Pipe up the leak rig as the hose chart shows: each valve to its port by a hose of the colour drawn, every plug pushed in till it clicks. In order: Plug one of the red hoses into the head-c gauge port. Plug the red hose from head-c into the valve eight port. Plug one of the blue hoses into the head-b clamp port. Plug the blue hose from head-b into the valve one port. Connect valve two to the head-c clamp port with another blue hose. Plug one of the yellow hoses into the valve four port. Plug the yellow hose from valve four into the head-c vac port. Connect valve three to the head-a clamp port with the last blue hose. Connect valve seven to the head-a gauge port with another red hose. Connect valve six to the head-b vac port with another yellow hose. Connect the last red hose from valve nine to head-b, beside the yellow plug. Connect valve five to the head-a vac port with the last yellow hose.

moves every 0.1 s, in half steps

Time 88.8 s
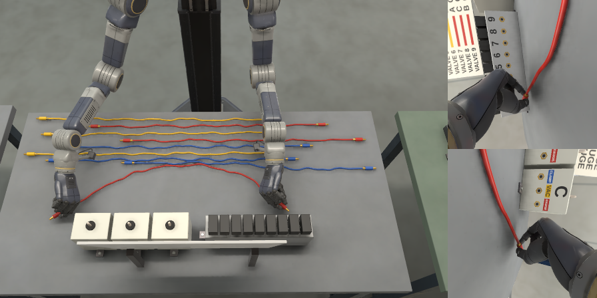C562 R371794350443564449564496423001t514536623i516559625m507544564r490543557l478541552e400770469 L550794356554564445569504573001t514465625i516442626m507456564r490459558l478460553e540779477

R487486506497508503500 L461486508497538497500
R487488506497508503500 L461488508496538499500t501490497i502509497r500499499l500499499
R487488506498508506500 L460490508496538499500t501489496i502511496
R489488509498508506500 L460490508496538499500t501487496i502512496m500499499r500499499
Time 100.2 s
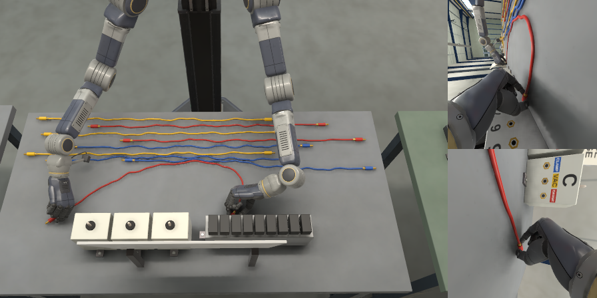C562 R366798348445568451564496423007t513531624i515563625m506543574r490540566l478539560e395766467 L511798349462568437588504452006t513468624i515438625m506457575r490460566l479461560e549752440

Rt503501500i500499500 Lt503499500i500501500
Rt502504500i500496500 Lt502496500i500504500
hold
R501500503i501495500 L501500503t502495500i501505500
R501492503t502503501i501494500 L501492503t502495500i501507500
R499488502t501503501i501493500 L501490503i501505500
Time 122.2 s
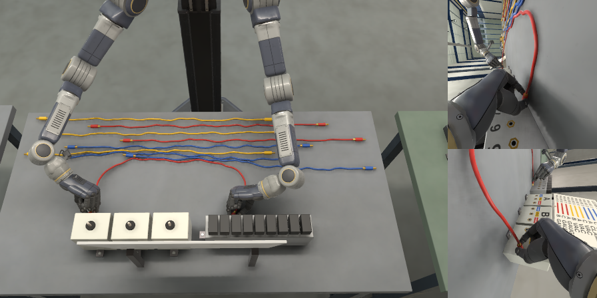C562 R398788346502571429600496499000t516535624i516556625m506545563r490542557l478541551e384749454 L511798348462568437588505452001t514464623i516441625m507455563r490457556l478458551e549752440

R501500509t500499500i500501500m500500501
R503502518t500498500i500502500r500499501 Lt502487496i502513495
R503508543498502499500t501497500i500502500
R502512564498504499500t501496500i500503500 Li502514495
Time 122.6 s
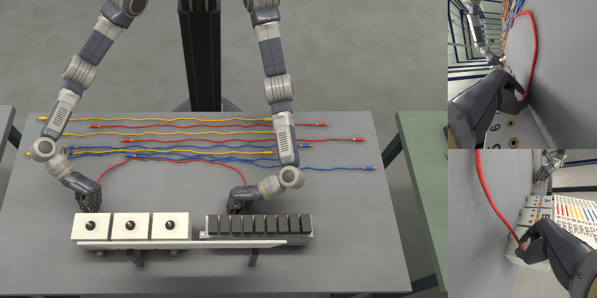C562 R398788350501570428600496498004t516533624i516559626m507545564r490541557l478541551e383753460 L511798348462568437588505452000t514464623i516441625m507455563r490457556l478458551e549752440

R504516571497506501500t500496500i499506500m500500502r500500503l501498502e494546574
R507518568497504501500m500499506r500499504l500498505e501542574
R509520568498504499500m500500505l500499504e511542569
R510520565498504499500m500500503r500500505l500500503e520540566
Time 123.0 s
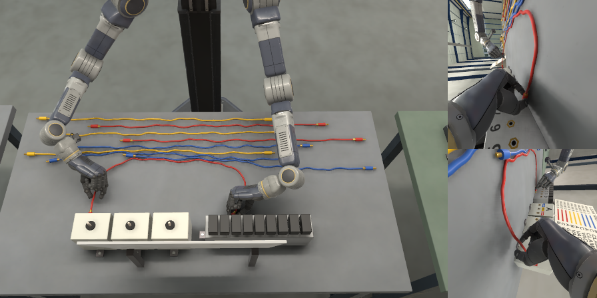C562 R399792364499568427600497495010t516529624i515564626m507544568r490540560l479539554e383763476 L511798348462568437588505452000t514464623i516442625m507455563r490457556l478458551e549752440

R510518552498504499500t499500500m500500502l500500502e521530551
R506514538m500500502 L501506504
R496506520r500500502l500500502 L502500507500502500500
R485502506500500500500m500500502 L501492511498504499500
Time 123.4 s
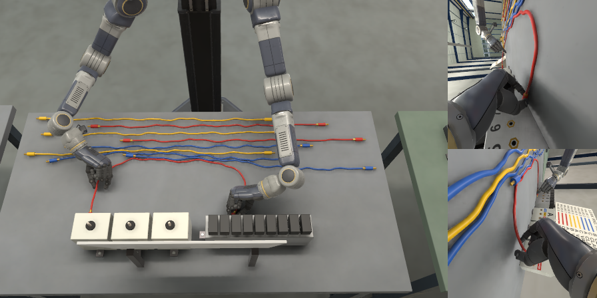C562 R400795374497568426600496493010t515529624i515565626m507544571r491540565l478539557e387768485 L511798349462568437587505452000t514464623i516442625m507455563r490457556l478458551e549752440

R471500499500502500500l500500502 L499482515495504503500
R463498498500504500500m499500502 L499474521492500504500t502492498i502509497
R461498497 L497474522492490504500t502496499i501505499
R463498498500502500500m500500502l501500501 L493478521492482504500m500500501l501501501
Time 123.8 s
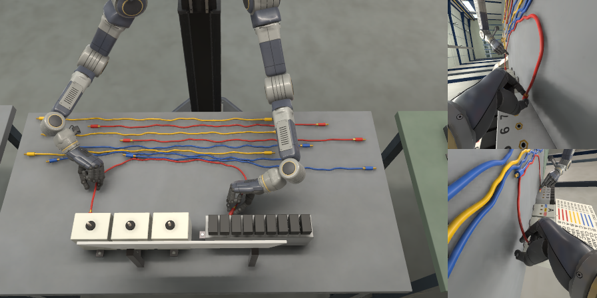C562 R393796373496568426600496491010t515529624i515565626m506544573r491540565l478539559e385766484 L510794351461565435587504451001t514464623i516442625m507455563r490457556l478458551e550759446

R467498497500502500500 L491480516492478504500r500500501
R472500497500504500500 L490484511492478504500t501494498
R477500499 L487486508495476503500t500495498m500500501
R479498499i500499499 L486488504496476501500t501494498i501506498
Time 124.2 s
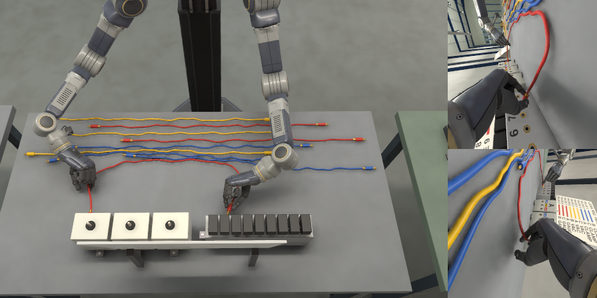C562 R386796372495568427599496489011t515529624i515566626m507544574r491540566l479539560e383765482 L508790354472560425595504469001t514465623i516441625m507455563r490457557l479459552e548767456

R479498499500502500500 L485490501496476501500t501494499
R479498499i500498499 L485494499497476501500e492516523
R481500500 L485496499497478501500
R485500501 L488496498497482501500
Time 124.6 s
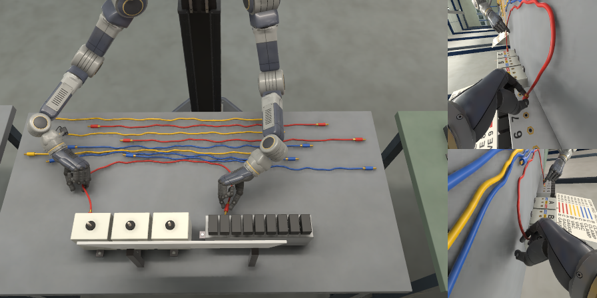C562 R382796372494568427599496488010t515529624i515565625m507544574r491540566l479539560e382763481 L506789353484559421599504484002t514465624i516442625m507455564r490457557l479459552e546771462

R491498501 L492498499500488500500
R496498501i500499500 L496496499500492500500
R497498501
hold
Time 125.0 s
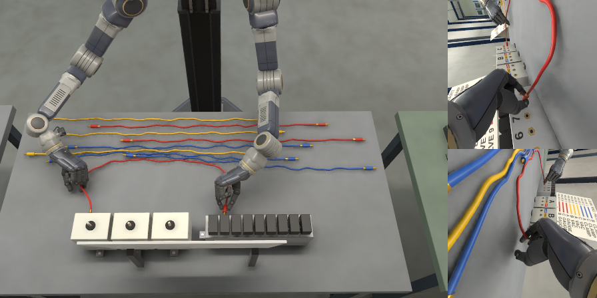C562 R379796371494568427599496488010t515529624i515565625m507544574r491540566l479539560e382763481 L504788352491558419600504492001t514465624i516442625m507455564r490457557l479459552e545772463

hold
Ri500499500
hold
hold
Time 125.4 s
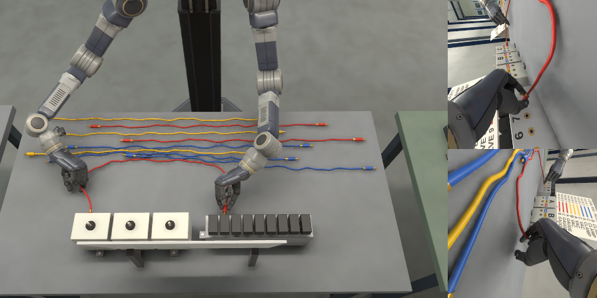C562 R379796371494568427599496488010t515529624i515565625m507544574r491540566l479539560e381763481 L504788352491558419600504492001t514465624i516442625m507455564r490457557l479459552e545772463

Ri500498500
R501498504
hold
hold
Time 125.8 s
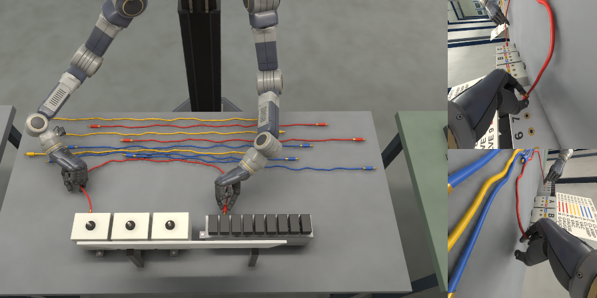C562 R379796372494568427599496488010t515529624i515565625m507544574r491540566l479539560e382763481 L504788352491558419600504492001t514465624i516442625m507455564r490457557l479459552e545772463

hold
hold
hold
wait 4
Lt502493498
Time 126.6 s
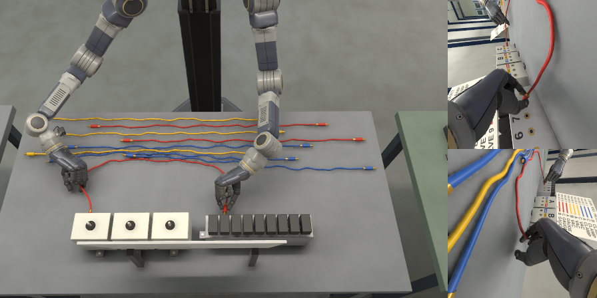C562 R379796372494568427599496488010t515529624i515565625m507544574r491540566l479539560e382763481 L504788352491558419600504492001t514465624i516442625m507455564r490457557l479459552e545772463

hold
hold
hold
hold
hold
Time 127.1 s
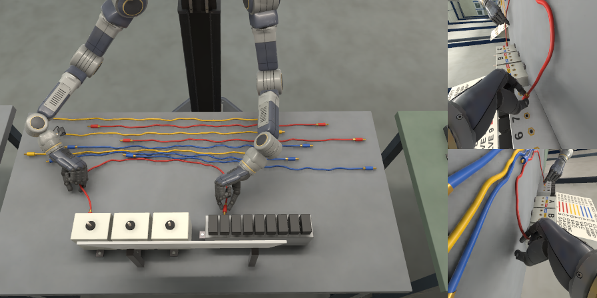C562 R379796372494568427599496488010t515529624i515564625m507544574r491540566l479539560e382763481 L504788352491558419600504492001t515465624i516442625m507455564r490457557l479459552e545772463

hold
hold
hold
hold
hold
Ri499499500
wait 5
Ri500499499
hold
hold
